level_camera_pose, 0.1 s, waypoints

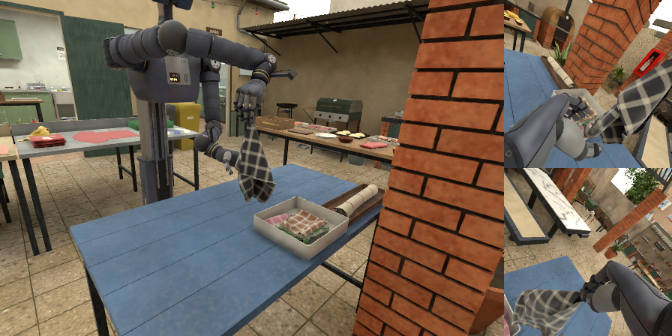R 0 116 823, -13 98 -14, -36 -18 -92, 0, tips 16 44 124, 21 52 126, 6 48 126, -13 47 121, -28 49 109. L -30 316 894, 33 40 -85, -93 -1 -36, 57, tips 15 -11 125, 21 -83 125, 4 -83 125, -13 -84 122, -28 -85 109. Base. Camera 529, 1 32 95, 100 -4 0
R500529456487598486464482408000t500500500i500500500m500500500r500500500l500500500 L493579473533540415407499464057t500500500i500500500m500500500r500500500l500500500 B500500500

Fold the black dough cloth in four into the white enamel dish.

R500529455487598486464482408000t505537477i497475487m499488493r500501500l500501500 L495581469533541415407499464058m500499500
